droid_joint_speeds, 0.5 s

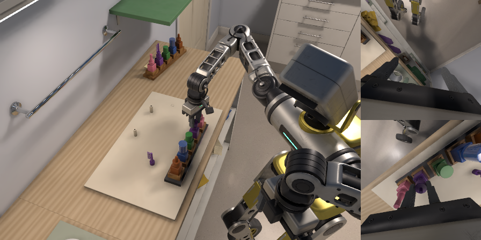R joints 51 104 -60 136 -90 78 -82, 254 -372 929, -1 0 -100, 89 45 -1, 28. L joints -12 136 44 107 -40 96 -137, 329 234 1204, 0 0 -100, 0 100 0, 110. Torso joints 400. Base. Camera 640 445 1837, -26 -66 -70, -94 35 1

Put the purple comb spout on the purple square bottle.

[-0.04, -0.01, -0.04, -0.01, -0.05, -0.06, 0.01, 0.84, 0.00, 0.00, 0.00, 0.00, 0.00, 0.00, 0.00, 0.00, 0.000, 0.000, 0.000, 0.000]
